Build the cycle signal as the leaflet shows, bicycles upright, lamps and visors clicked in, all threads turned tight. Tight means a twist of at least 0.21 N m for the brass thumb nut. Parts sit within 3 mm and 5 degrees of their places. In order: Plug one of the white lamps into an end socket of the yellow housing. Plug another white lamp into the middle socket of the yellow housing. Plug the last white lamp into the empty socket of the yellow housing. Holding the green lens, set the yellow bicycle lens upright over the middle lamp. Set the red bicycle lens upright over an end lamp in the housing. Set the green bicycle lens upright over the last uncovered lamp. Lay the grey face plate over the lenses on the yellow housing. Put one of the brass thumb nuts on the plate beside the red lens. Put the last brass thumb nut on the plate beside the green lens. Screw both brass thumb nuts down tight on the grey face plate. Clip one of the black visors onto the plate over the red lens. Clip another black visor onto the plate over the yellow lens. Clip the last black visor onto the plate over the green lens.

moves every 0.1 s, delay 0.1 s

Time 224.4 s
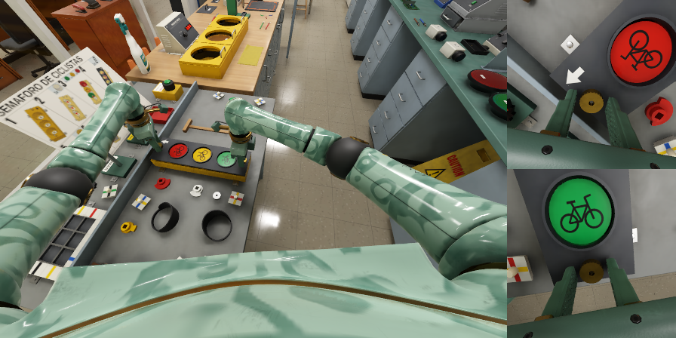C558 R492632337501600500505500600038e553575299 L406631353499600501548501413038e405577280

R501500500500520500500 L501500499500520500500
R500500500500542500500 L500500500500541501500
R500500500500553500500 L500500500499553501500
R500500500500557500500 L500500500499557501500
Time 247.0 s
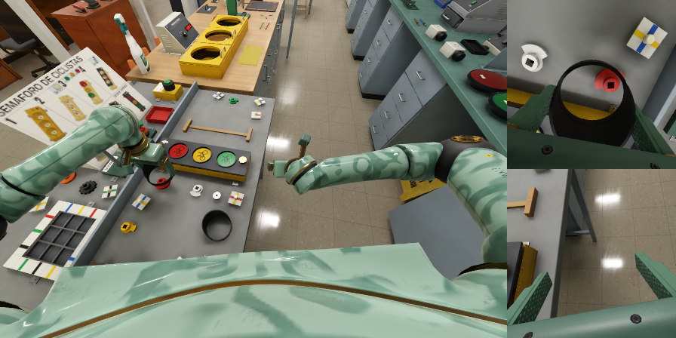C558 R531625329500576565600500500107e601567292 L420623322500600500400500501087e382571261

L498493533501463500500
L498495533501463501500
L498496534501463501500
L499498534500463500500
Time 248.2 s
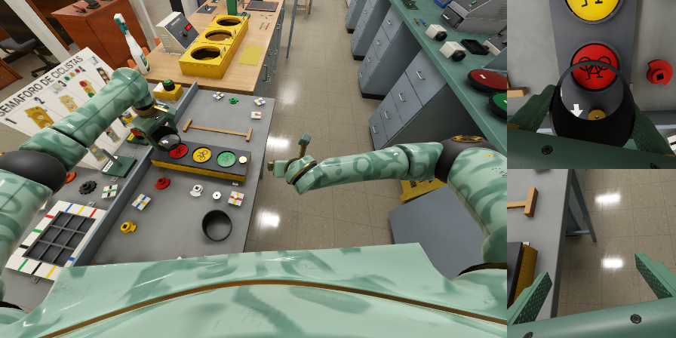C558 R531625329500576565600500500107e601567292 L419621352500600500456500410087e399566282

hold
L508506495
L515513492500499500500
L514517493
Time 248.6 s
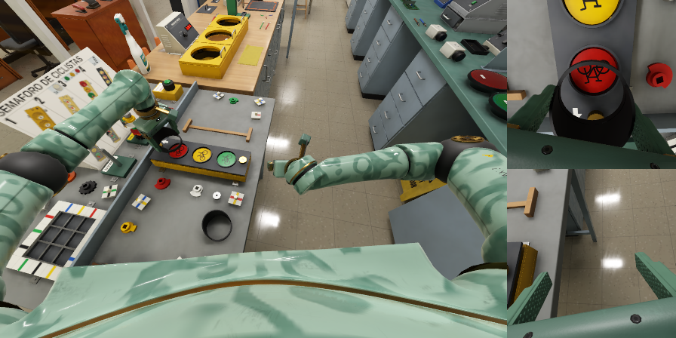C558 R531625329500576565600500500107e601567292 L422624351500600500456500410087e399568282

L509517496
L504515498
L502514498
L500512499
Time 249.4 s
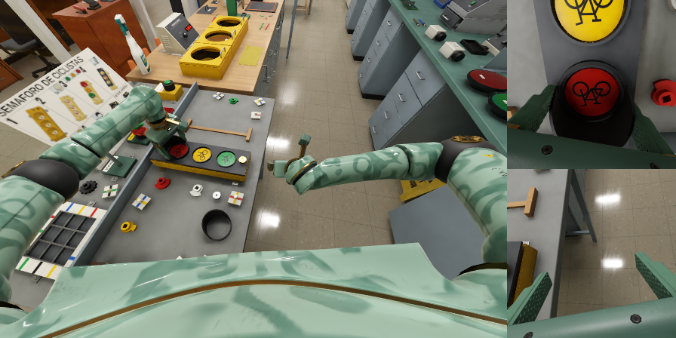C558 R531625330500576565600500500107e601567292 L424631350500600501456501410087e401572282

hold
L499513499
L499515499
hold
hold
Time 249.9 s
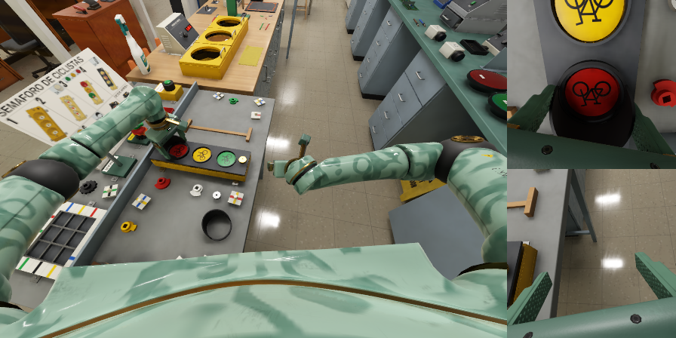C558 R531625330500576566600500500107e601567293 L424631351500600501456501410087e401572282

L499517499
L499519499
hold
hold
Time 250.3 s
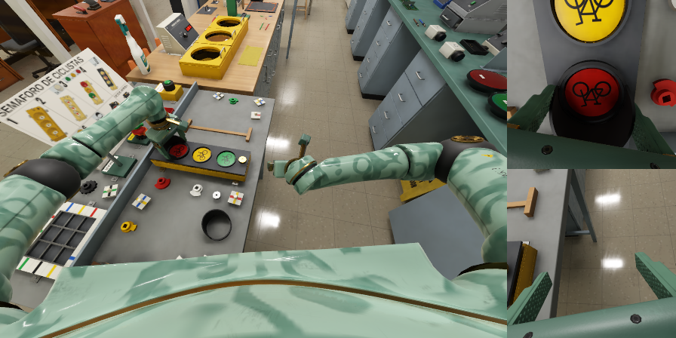C558 R531625330500576566600500500107e600567293 L424631351499600500456500410087e401572283

hold
L499514499
L499508499
L499503499
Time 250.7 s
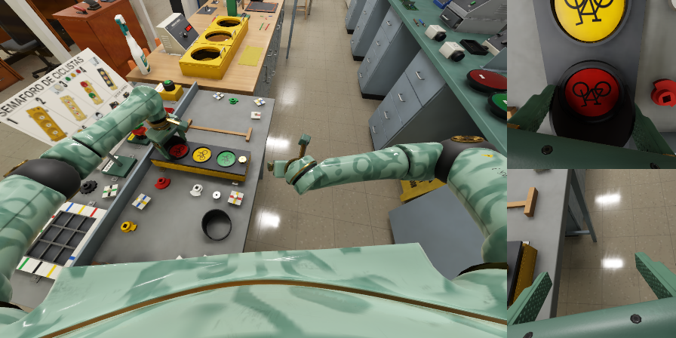C558 R531625330500576565600500500107e601567293 L424631350500600500456500410087e401571282

L499499499
L499498499
hold
hold
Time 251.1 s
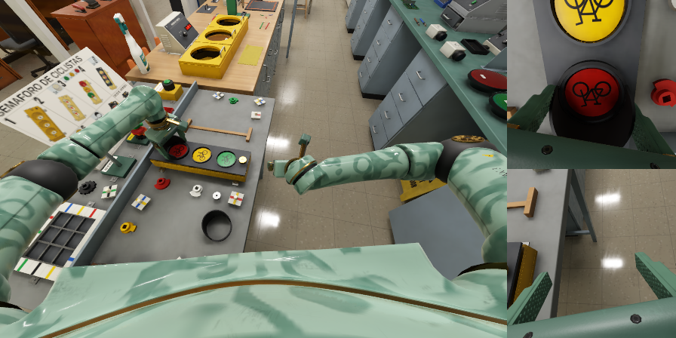C558 R531625329500576565600500500107e601567292 L424631349500600500456500410087e401571281

L500499499500500500500
hold
hold
hold
L500499499
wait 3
L500499499500500500512
hold
hold
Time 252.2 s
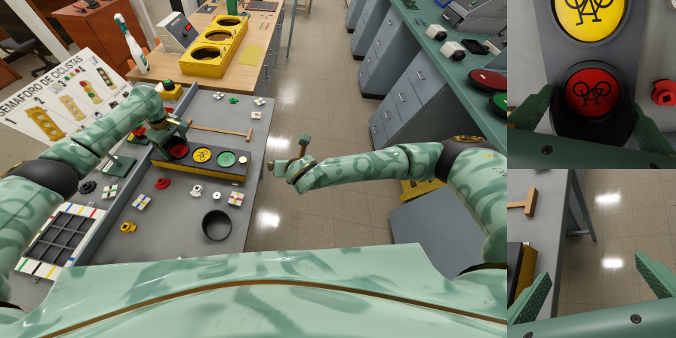C558 R531625329500576565600500500107e601567292 L424631350499600500456500410099e401571281

L500500500
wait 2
L500497500
L500486499500500499500
L499473499500501499507
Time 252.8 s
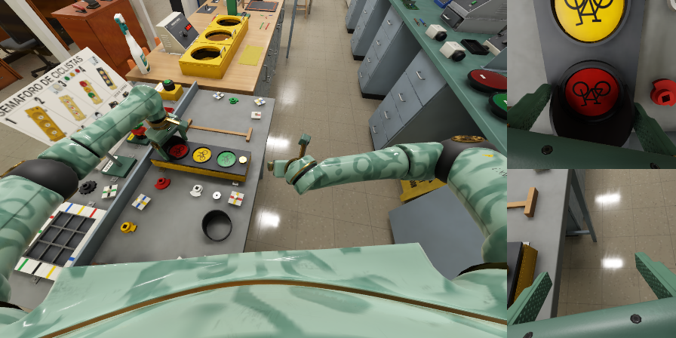C558 R531625329500576565600500500107e601567292 L424628349500600500456500410099e400570281

L500465499501504499500
L502464497502510500500
L505473495503520500500
L508484494505530500500
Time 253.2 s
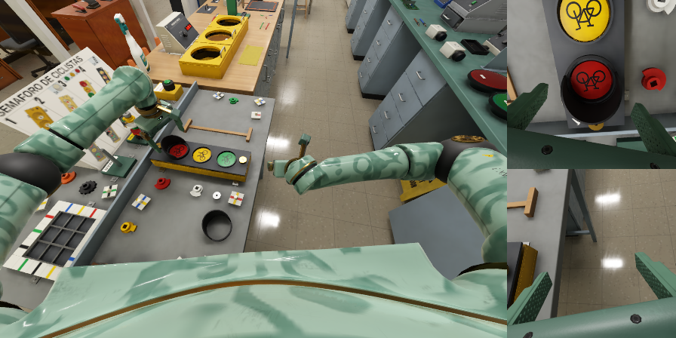C558 R531625329500576565600500500107e601567292 L425615349501600503443503418106e396566280

L509491493506535500500
L510492492506537501500
L510493492506537502500
L510493492507536503500
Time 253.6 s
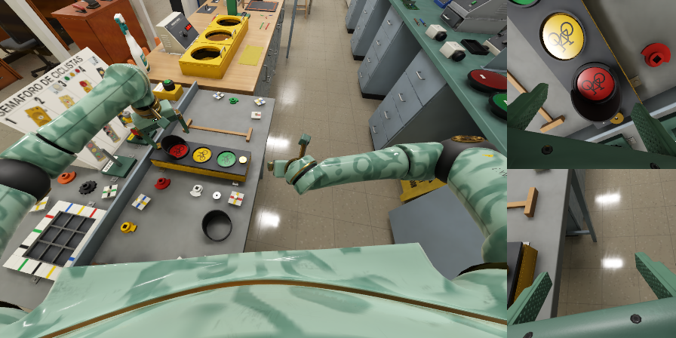C558 R531625329500576565600500500107e601567292 L429611346503599512409508459106e393567277

L510494492507536504500
L510495492507536504500e496508491
L510495492507536505500
L510496491507536506500
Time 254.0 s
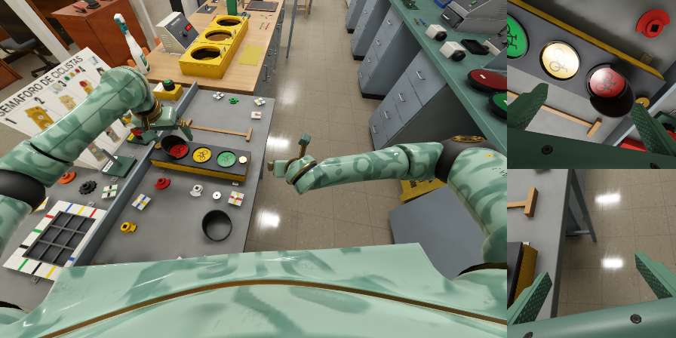C558 R531625329500576565600500500107e601567292 L434609342505598520401503511106e391570273

L510496491508536507500
L511497492508535507500
L511498491508535508500
L511498491509535509500
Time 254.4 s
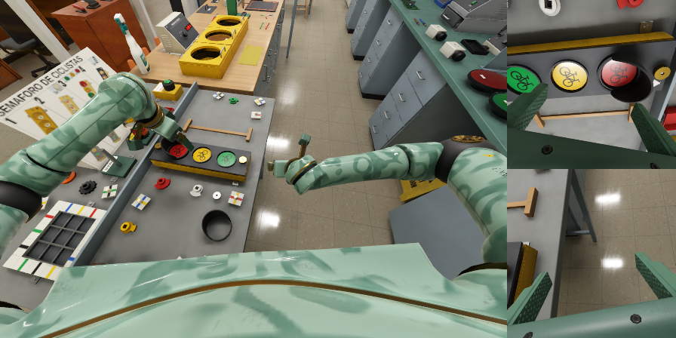C558 R531625329500576565600500500107e601567292 L438608339507596528420488559106e389571270

L511499491509535509500
L511500492509535510500e499508492
L510501492509534511500e499508492
L510502492509534512500e499506492
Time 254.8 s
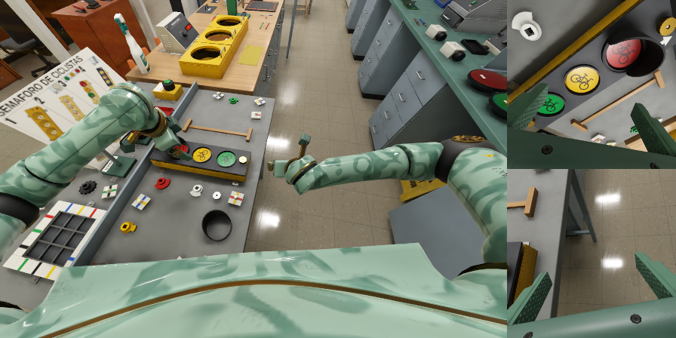C558 R531625329500576565600500500107e601567292 L443608336509593536462470587106e388574266

L510503492509534513500
L510504492510533513500
L509505492510533514500
L509506492510533515500
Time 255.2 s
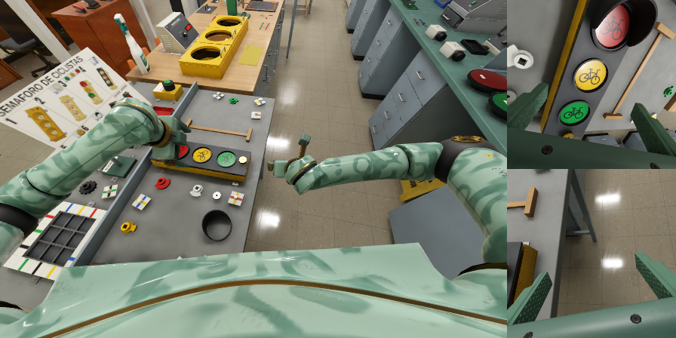C558 R531625329500576565600500500107e601567292 L447610333511589544514455588106e387576263

L509506493510532515500
L508506493510532516500
L508507493511532517500
L508507494511531517500
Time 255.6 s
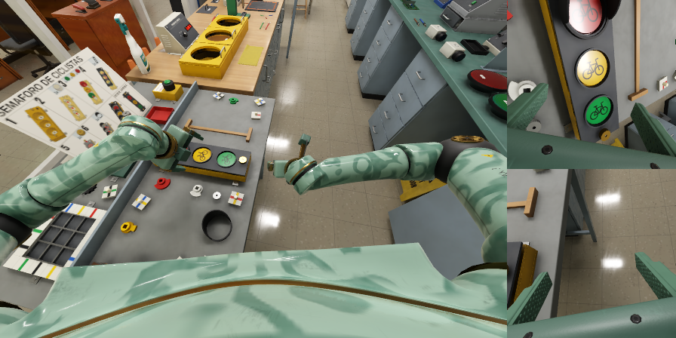C558 R531625329500576565600500500107e601567292 L450612330513585551562453563106e385577260

L508508494511530518500
L508509493511530519500
L508509493511530519500
L508509494511529519500
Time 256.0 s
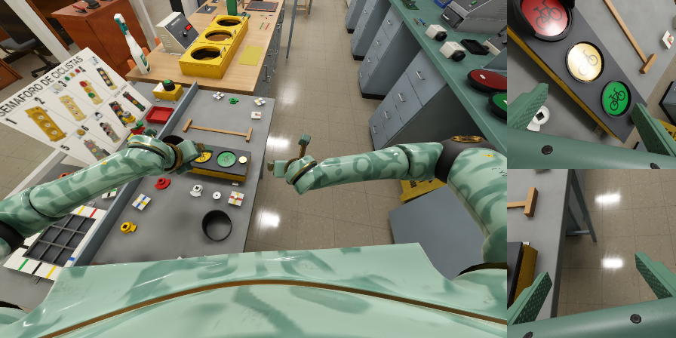C558 R531625329500576565600500500107e601567292 L454616327515580558592468521106e384577258

L507509494511528520500
L506508494511526519500
L505506496509521516500
L504505497506515511500
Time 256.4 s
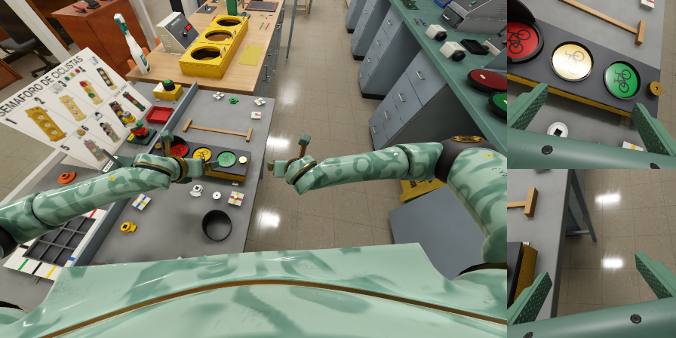C558 R531625329500576565600500500107e601567292 L456620325516575564598494482106e383577257

L503502498503507506500
L501501499501502502500
hold
hold
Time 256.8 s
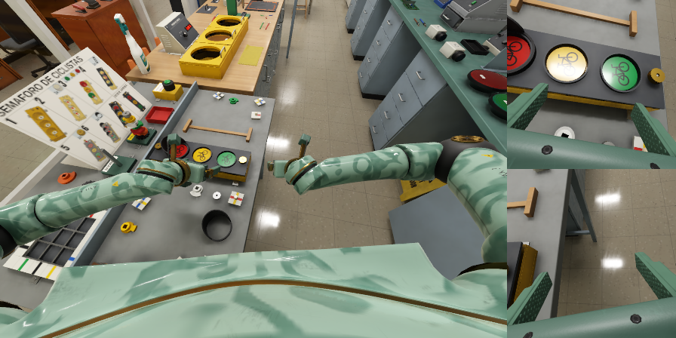C558 R531625329500576565600500500107e601567292 L457621325516574565597500476106e383577257

B499500501
B494501508
B484504520
L499498498 B471507535
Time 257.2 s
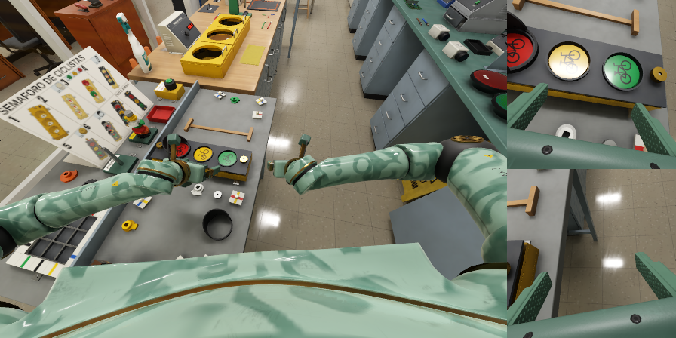C558 R531626329500576565600500500107e600567291 L457621324516574565597500476106e383577255

B460508549
B450509560
B444510568
B440511573
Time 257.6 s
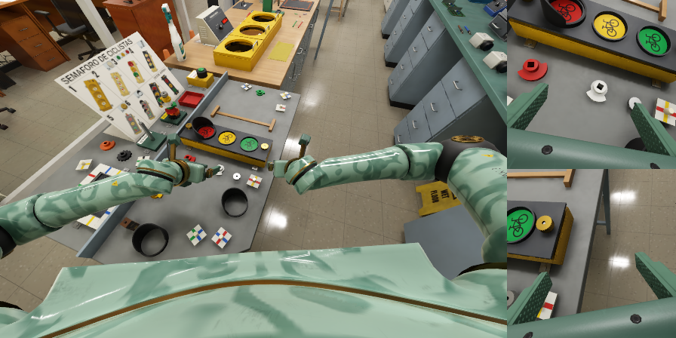C558 R531625329500576565600500500107e601567292 L457620325516574565597500476106e383577256

B439511575
B440511573
B445510568
B451509560
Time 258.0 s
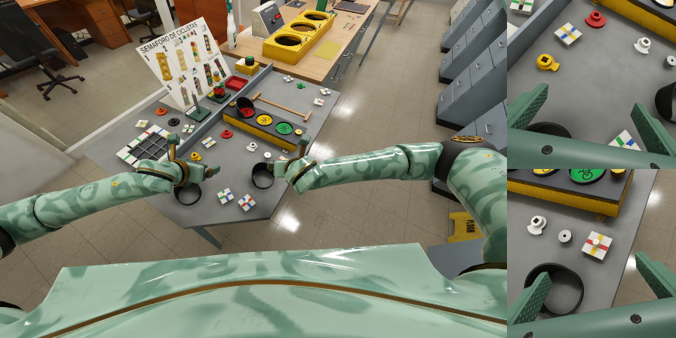C558 R531625330500576565600500500107e602567292 L457620325517574565597500476106e384577257

B460507549
B471506535
B483504521
hold
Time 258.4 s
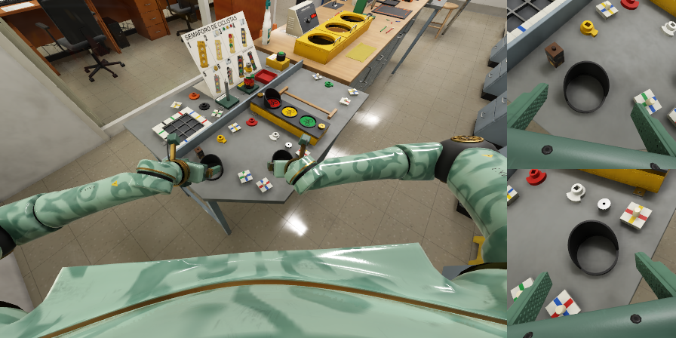C558 R531625330500576566600500500107e601567293 L457620325517574565597500476106e383577258

hold
hold
hold
hold
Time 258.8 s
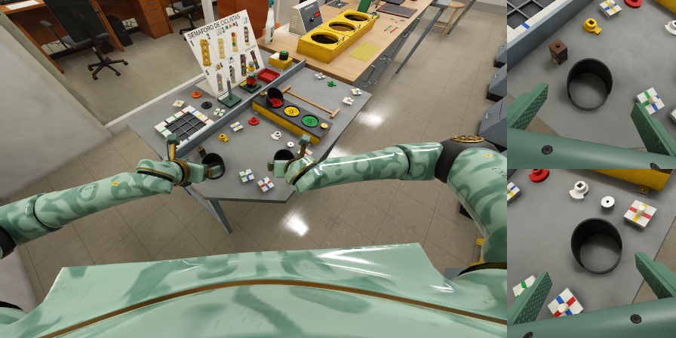C558 R531625329500576565600500500107e601567292 L457620325516574565597500476106e383577257

hold
hold
R503508506 L502511500
R505517512500499500500 L504522500
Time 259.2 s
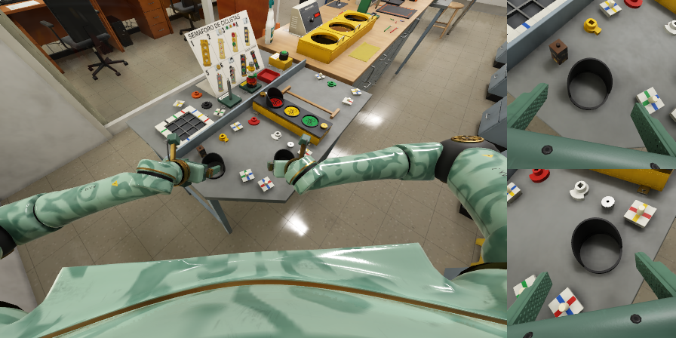C558 R531626330500576565600500500107e601567292 L457622325516574565597500476106e384577257

R506522516 L504525500500501500500
R506523517500499500500 L504521500
R504520516 L502513500
R502516514500499500500
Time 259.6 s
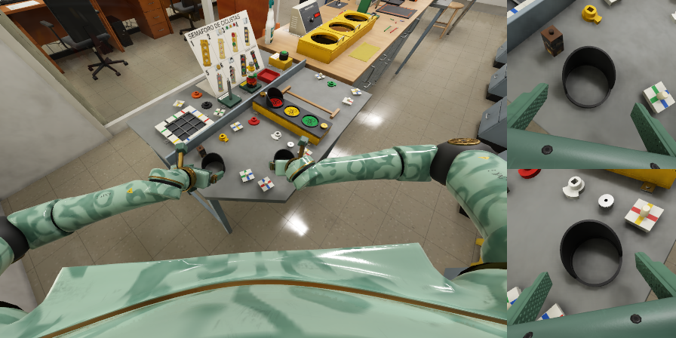C558 R534636337499576565600500501107e601568291 L459631325517574565597500475106e386581256

R500515512
R500515512
R499514512
R500512510
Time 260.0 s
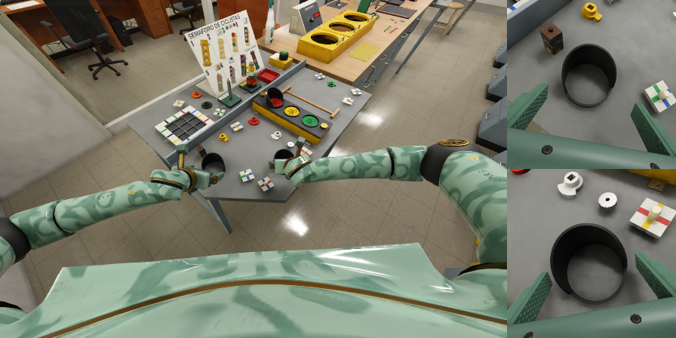C558 R534642343499576565600500502107e598570292 L459631325517574565597500475106e386581256

R500507506
hold
hold
hold
R500499499500500500460
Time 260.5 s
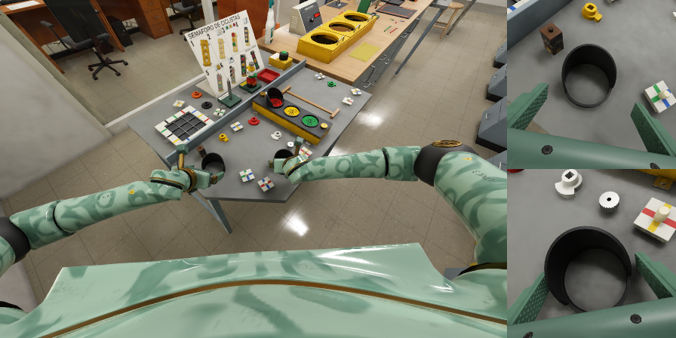C558 R534644345499576565600500502107e597571292 L459631325517574565597500475106e386581256

R500499499500500500460
R500499500500500500460
R500500500500500500490
R500500500500500500490
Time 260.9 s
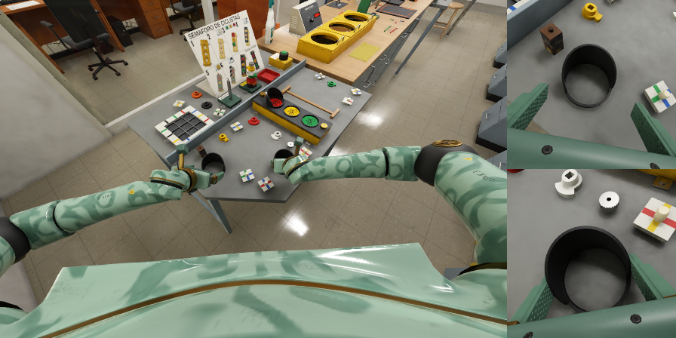C558 R534644345499576565600500502087e597571292 L459631325517574565597500475106e386581256

R500500499500500500490
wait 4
L501502503500496500500
L503504507500492500500
L504507510500489500500
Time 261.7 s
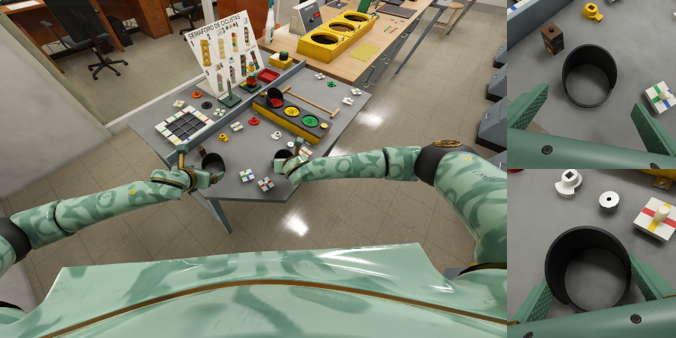C558 R534644344499576565600500502087e597571292 L459632326515574566598500479106e388583257

L503509512500489500500
L502511513500492500500
L502513514500496501500
L502514514
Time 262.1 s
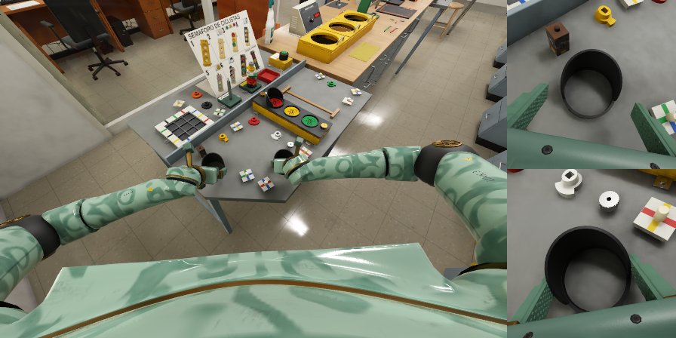C558 R534644344499576565600500502087e597571292 L460636331506574567600500492106e395588260

L501515514500499500500
L501514513
L501512511
L501507506
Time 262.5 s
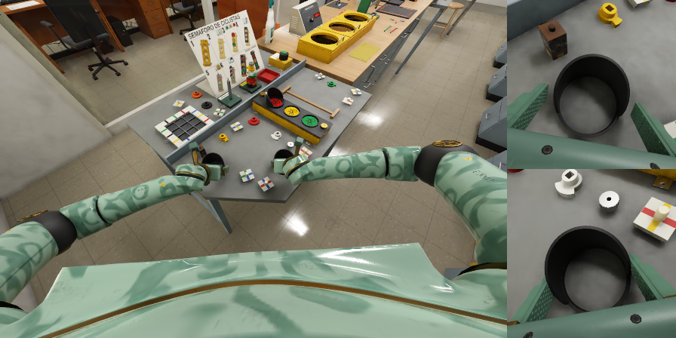C558 R534644344499576565600500502087e597571292 L461642337505574567600500493106e398589262

L500502502
hold
hold
hold
L500500500501500500460
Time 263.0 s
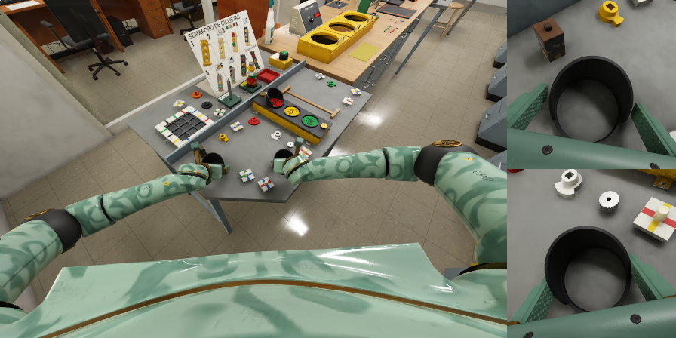C558 R534644344499576565600500502087e597571292 L461643338505574567600500493106e399589262

L500500500501500500460
L500500499500500500460
L500499499500500500490
L500499500500500500490
L500500500500500500490
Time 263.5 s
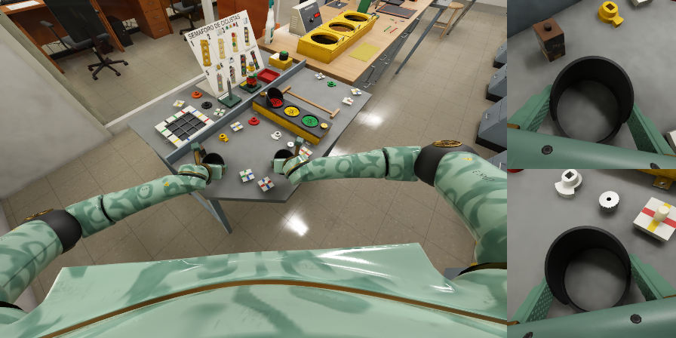C558 R534644344499576565600500502087e597571292 L461643339505574567600500493087e399589262

hold
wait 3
R500488500 L501486500499499500500
R500475500 L502473502499496500500
R501465501 L506463506498490500500
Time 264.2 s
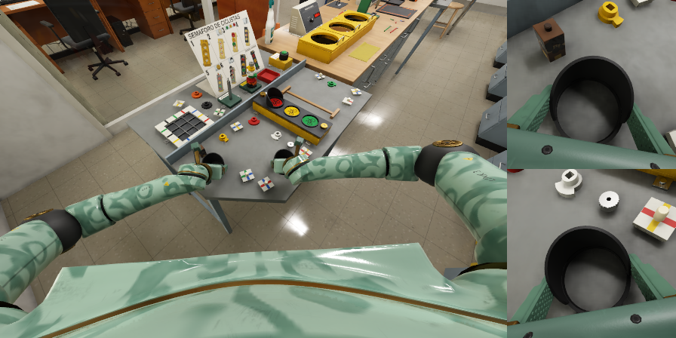C558 R534641344499576565600500502087e598568293 L461640339504574567600500494087e399588263

R503463500 L510460509497485499500
R510463501500502500500 L512458511496482500500
R519466501499504500500e517478498 L513458512497480500500
R531469501499506500500e523477493 L516463514499480501500
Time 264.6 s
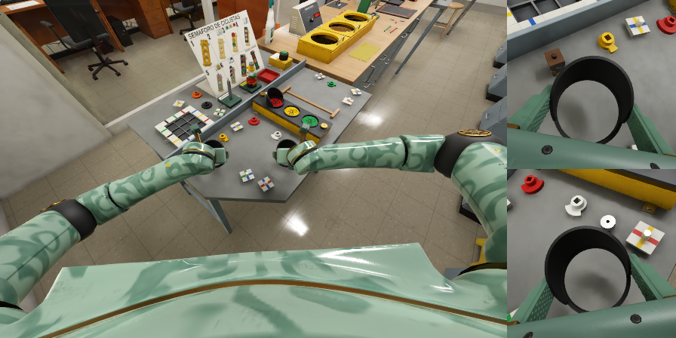C558 R537626344500576565600500500087e604560293 L465623343490577563599499516087e411590271

R541471501499508500500 L520470517500480501500
R546473501499510500500 L526483521500480501500
R547473501499510500500 L530495525501480501500
R547473502500510499500 L530507526503480502500
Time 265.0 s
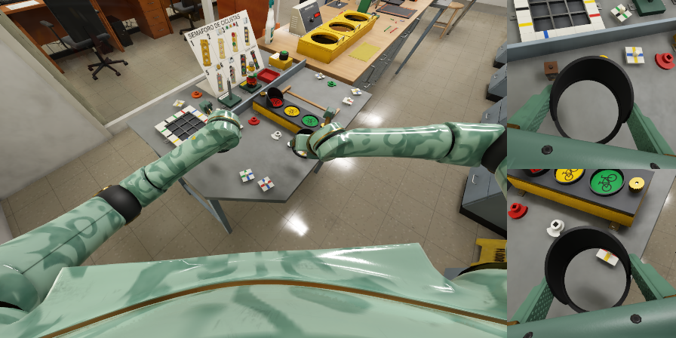C558 R553614345507577563599501488087e616551285 L474613350472578556590501544087e435589280

R547473502500510499500 L528513523504482502500
R547472501500510500500 L522514518504486502500
R546472501500510500500 L515511512503490501500
R545474501500509499500 L508506506502495500500
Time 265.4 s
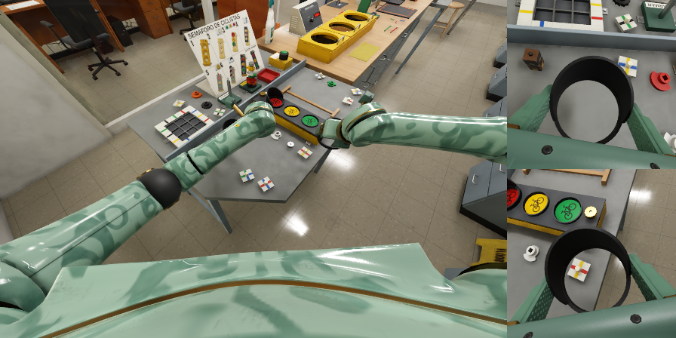C558 R573602345516577561597501474087e626544275 L484618359457575551577501564087e453582285

R541475501501509499500
R532480501501507499500 L500500500
R523486500500505499500
R513493500
